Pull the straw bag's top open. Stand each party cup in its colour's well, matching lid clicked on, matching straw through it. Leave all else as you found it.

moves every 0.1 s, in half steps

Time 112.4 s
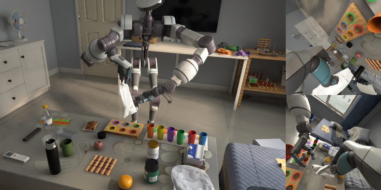C524 R475620572500600500590500456000t518547654i526564655m509556578e400610669 L496665591431509429564463433026t521474653i522410655m509445593e622579667

L491500490t500497500i500503500
L485500484t501494500i501506500
L482500480i501506500
L480500480t500499500i500502500
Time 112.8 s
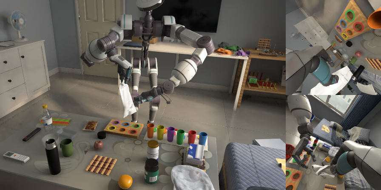C524 R475620572500600500590500456000t518547654i526564655m509556578e400610669 L493665588431509429564463433019t522470653i523414655m509445593e618579665

L482500480t500493499i501508499m500500498
L485500484t500499500i500502500m500501500
L490502488t500498499i500504499
L494502493t500501500i500498500m500500501
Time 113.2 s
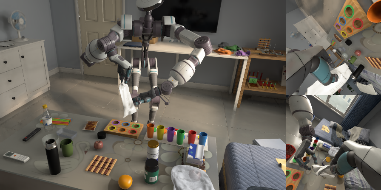C524 R475620572500600500590500456000t518547654i526564655m509556578e400610669 L490665584431509429564463433014t522467653i523419655m509446593e614580663

Li500498500
hold
Lt500499500i500502500
Lt500496500i500504500
hold
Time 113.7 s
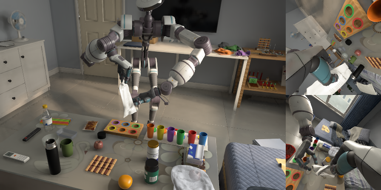C524 R475620572500600500590500456000t518547654i526564655m509556578e400610669 L490665584431509429564463433013t522466653i523419655m509446593e614580663

Li500504500
Lt500497500i501504500
Li501504500
Lt499497500i500504500
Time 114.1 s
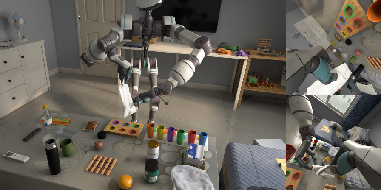C524 R475620572500600500590500456000t518547654i526564655m509556578e400610669 L490665584431509429564463433007t522462653i524424655m509446593e614580663

Lt499497500i500504500
Lt500497500i500504500
Lt500497500i500504500
Lt500497500i500504500
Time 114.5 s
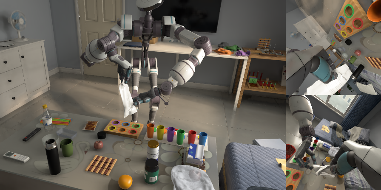C524 R475620572500600500590500456000t518547654i526564655m509556578e400610669 L490665584431509429564463433001t521459653i524429655m509446593e614580663

Lt500497500i501504500
Lt500497500i501505500
Lt500497500i501504500
Lt500497501i500505500
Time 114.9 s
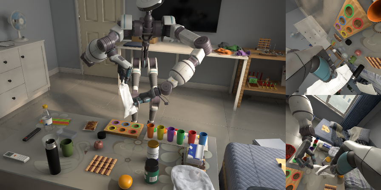C524 R475620572500600500590500456000t518547654i526564655m509556578e400610669 L490665584431509429564463433000t522455653i525434655m509446593e614580663

Lt500496500i500505499
Lt500496500
Lt500494500
Lt500498499i500501499
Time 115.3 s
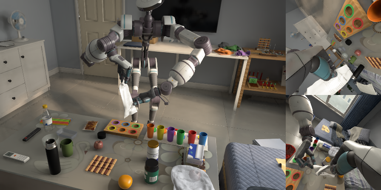C524 R475620572500600500590500456000t518547654i526564655m509556578e400610669 L490665584431509429564463433000t521454654i525434655m509446593e614580663

Lt501485495i502514495m500500498
Lt503473489i505527488m500501496
Lt504464484i507536482
Lm500500496
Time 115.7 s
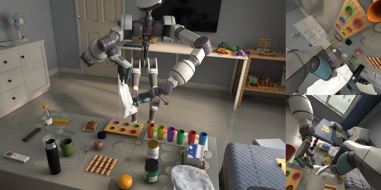C524 R475620572500600500590500456000t518547654i526564655m509556578e400610669 L490665584431509429564463433000t521453654i525435655m509446590e614580663

Lt504464484m500500496
Lm500500496
Lm500500496
Lm500500496
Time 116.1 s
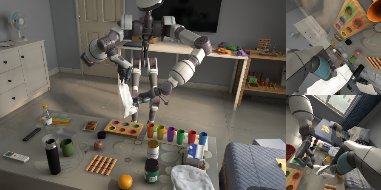C524 R475620572500600500590500456000t518547654i526564655m509556578e400610669 L490665584431509429564463433000t521453654i525435655m509446585e614580663

Lm500500496
Lm500500496
R503500497 Lm500499497
R507500494 L499498502505500504500e495496496
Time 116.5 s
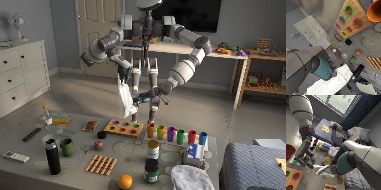C524 R475620571500600500590500456000t518547654i526564655m509556578e400610669 L490665584431509429564463433000t521453654i525435655m509446580e614580663

R513500488502500501500 L499496504509500510500m500498499
R522500482 L496494505515500516500
R530500477501500503500 L496494505520498520500
R533504474503500503500e533482476 L495494507524498526500
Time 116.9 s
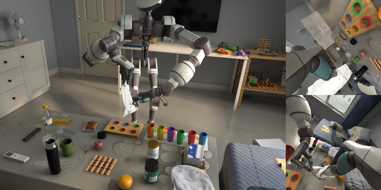C524 R479620568499600501590501456000t518547654i526564655m509556578e405609665 L489664585430510429568477430000t521453654i525435655m509444579e614582663

R535506470 L492494510526500529500
R533510470501500503500 L492494510526500529500
R534516472501500503500 L492492510526500529500
R531516473501500503500 L495492509528498528500
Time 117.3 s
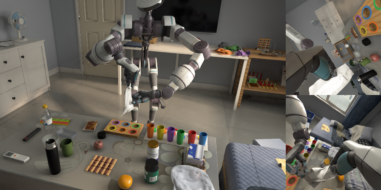C524 R486622562497600503590504456000t518548654i526564655m509556578e413606660 L487662587429509431570505429000t521453654i525435655m509444579e614590665

R531522475501500503500 L493492508528498528500e494532504
R528526476501500503500 L492494510526500529500e492532505
R525530477501500503500 L492494510526500529500e492534505
R523532479501500503500 L492494510528498528500
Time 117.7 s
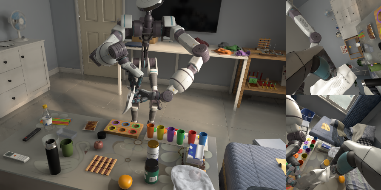C524 R493627557496600505590506456000t518548653i526564655m509556578e421605657 L486661589427508432566534433000t521453654i525435655m509444579e613596666

R522536481501500503500 L492492510528498528500
R521538484501500503500 L494492511528500528500
R518542487501500503500 L495492509526500527500
R512544490501500503500 L493494508526498527500
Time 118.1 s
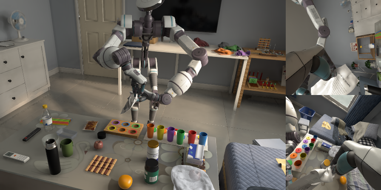C524 R497635553494600507590509457000t518548653i526564655m509556578e427605655 L484659591426508433557559444000t520453654i525435655m509444579e612603668

R510544491501500503500 L492494510527498529500e492536510
R507546494501500503500 L492494510528500528500
R507548498503500503500 L492492510528500528500
R504550501 L492492510528500528500
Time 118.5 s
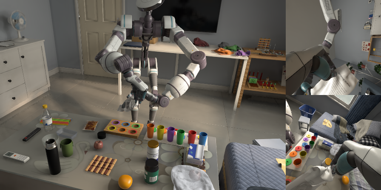C524 R498645552492599509590511457000t518548653i526564655m509556578e431608655 L482657593425507435543580459000t520453654i525435655m509444579e611610670

R501548503501500503500 L494494511526498527500
R496550505501500503500 L492492510527498525500
R492550510501500503500 L491492512529500526500e495528513
R489552513501500503500 L492492510528500528500e493526512
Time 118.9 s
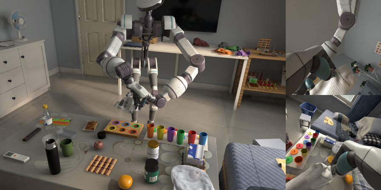C524 R498656553490599510589513457000t518548653i526564655m509556578e432612656 L481655595423507436527594478000t519453654i525435655m509444579e610617673

R487550517503500503500t507532487i505471486m500500501 L492494510529500526500e493528512
R486550520t505511495i501494497m500499506 L492494510529500526500e497530514
R485544518501498503500t504486500i497517500m500498510e480518514 L492492510529500526500e496528516
R485542518t504477500i496525500m500500508 L494494511529498526500e496528516
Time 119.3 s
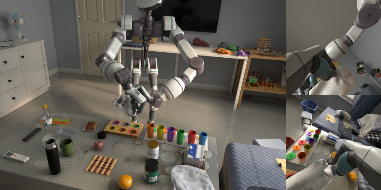C524 R495667557488599511589516458000t518547652i525566655m509554584e429617659 L479654597422506438508600499000t519453654i525435655m509444579e610623676

R488530515502500501500t504474500i496529499m500501508 L495492507529498526500
R492520510t501485500i498516499m500500506 L496498505529500526500
R499500502502500501500t500496500i499505500 L497498503529500526500
R505482498i500499501 L499500502529500526500
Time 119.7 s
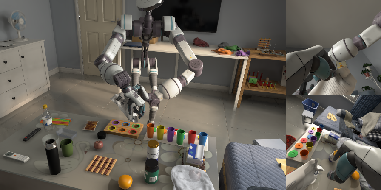C524 R493671559487598512589517458029t522524653i522592654m509554593e427619661 L478653598421505439489597521000t519453653i525435655m509444579e609629680

R508458495 L502500501529500526500e497520514
R507440492 L500500500530500524500
R496424492501502496500 L498498499531500525500
R482420496505506493500 L500500500531500525500
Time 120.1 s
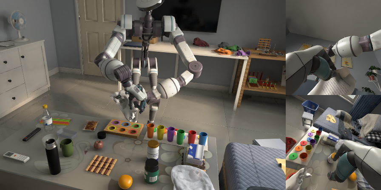C524 R494659558488598513589516458027t522525653i522591655m509554593e428614659 L478653598420504440472586542000t518453653i525435655m509444579e609633683

R465416496507510488500 L499500502530500524500e501516513
R449412498511512483500 L500502500530500524500
R435414501512514479500 L500500500530500524500
R429414501514516475500 L500502500531500525500
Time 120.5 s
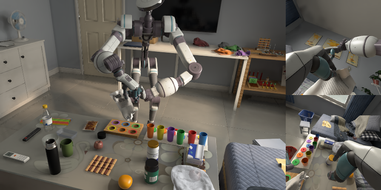C524 R485640558501598520587509451027t522525653i522591655m509554593e420609659 L478653598419502441458568560000t518453653i525435655m509444579e609637686

R426422504514518475500 L500500500531502525500e503510510
R424434508515518476500 L500500500530502522500
R426454515516518474500e447498521 L500498500530500522500
R427472520517518472500 L500500500532500523500
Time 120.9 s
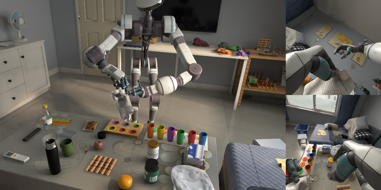C524 R470626560522593528580499440027t522525653i522591655m509554593e410607662 L478653598418501443449544574000t518453653i525435655m509444579e609639688

R425488523518520470500 L500500500530502522500
R426498526518520470500 L500500500530502522500e504504506
R426502526518520470500 L502502501530502522500
R428502527518520470500 L502498501529504519500
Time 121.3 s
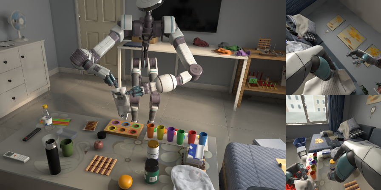C524 R455623566546582534569491429027t522525653i522591655m509554593e399613671 L478653598417500444445518582000t518452653i525435655m509444579e610641690

R427504528518520470500 L502498505524510515500
R429504529518520470500 L504496508517518511500
R429504529516520470500 L505496510511526506500e541468498
R431506530516520470500 L508494512505532504500e548462499
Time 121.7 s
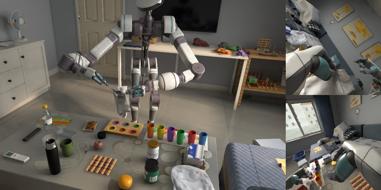C524 R441623572567566534555486418027t522525653i522591655m509554593e391621682 L479653600411500455455501589000t518452653i525435655m509444579e616637691

R441512533518520470500 L508494514502536501500
R450522537518520470500 L510494514500538500500
R465534542518520470500 L510494514498536499500
R476546547518520470500e477560583 L508496514498532499500
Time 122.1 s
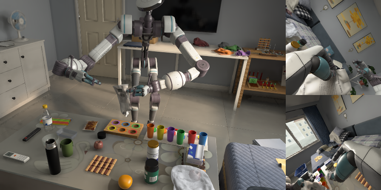C524 R430626579584545529538486409027t522525653i522591655m509554593e384631696 L480651604402499479479500598000t518452653i525435655m509444579e624632692

R486554550518520470500 L505498510501526498500
R491556552516520470500 L502500507501518498500
R495546541513516477500 L503500503500510500500
R499524519507506488500
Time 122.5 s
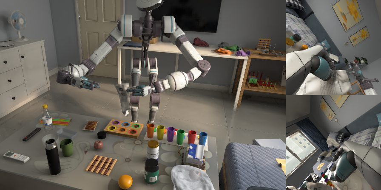C524 R428635589595525520523491403027t521525653i522591655m509554593e382644714 L480651607400500493493500600000t517452653i525435655m509444579e627633695

hold
R503502499
hold
hold
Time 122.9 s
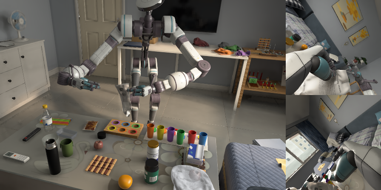C524 R428636589595523520523491403027t521525653i522591655m509554593e383645714 L481651607400500493493500600000t517452653i525435655m509444579e627633695

hold
hold
hold
R499524521507510488500 L497500501
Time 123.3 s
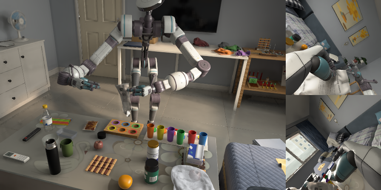C524 R428636589595523520523491403027t521525653i522591655m509554593e383645714 L481651607400500493493500600000t517452653i525435655m509444579e627633695

R495546543513518477500
R494554549514518473500
R494540540511514476500 L500498500
R498532529509510482500
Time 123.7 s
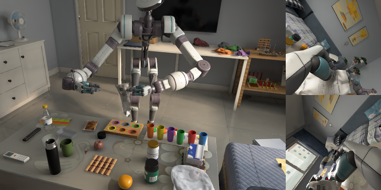C524 R427644598599505510510497401027t521525653i522591655m509554593e385655730 L480651607400500493493500600000t517452653i525435655m509444579e626633695

R497520518506508489500
R501510509504504495500
hold
R500500500
